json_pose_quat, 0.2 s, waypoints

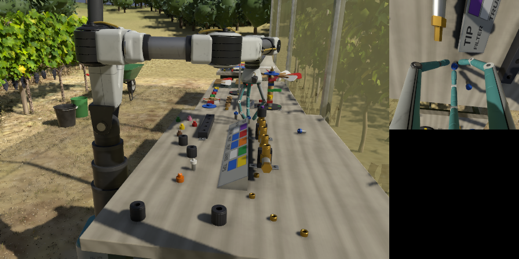R 581 82 31, 0 0 -100, -85 53 0, 27, tips 0 -20 200, 17 10 200, -18 10 200. Base. Camera 328 -1156 387, 2 95 -31, 100 -2 0
{"arm": {"position": [0.581, 0.082, 0.031], "rotation": [0.002, 0.483, -0.876, -0.001], "gripper": 0.027, "thumb": [0.000, -0.020, 0.200], "index": [0.017, 0.010, 0.200], "middle": [-0.018, 0.010, 0.200]}, "base": [0.000, 0.000, 0.000]}

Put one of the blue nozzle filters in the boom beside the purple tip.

{"arm": {"position": [0.581, 0.081, 0.029], "rotation": [0.000, 0.476, -0.879, 0.000], "gripper": 0.001, "thumb": [0.000, -0.012, 0.200], "index": [0.009, 0.005, 0.200], "middle": [-0.009, 0.005, 0.200]}, "base": [0.000, 0.001, 0.000]}
